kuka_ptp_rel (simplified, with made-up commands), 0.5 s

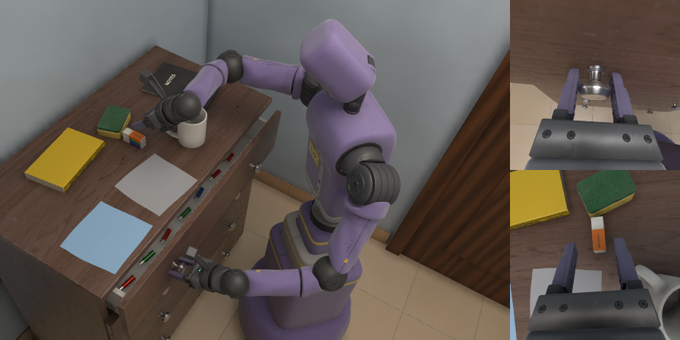R joints 93 38 -79 94 -142 103 91, 506 -221 268, 53 -52 -67, -70 -71 0, 42. L joints 23 23 -19 80 -105 38 -57, 474 93 47, 64 -63 -44, -70 -71 0, 34. Torso joints 282. Camera 576 683 1136, -27 -60 -75, -95 28 12

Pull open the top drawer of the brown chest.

R: PTP_REL {A1 0.83, A2 0.61, A3 -3.48, A4 -1.77, A5 0.70, A6 -3.69, A7 1.00}
L: PTP_REL {A1 -9.59, A2 6.92, A3 4.91, A4 9.12, A5 5.60, A6 0.60, A7 -1.94}
L: GRIP(0.0)
SET_torso({t1 -1.6})
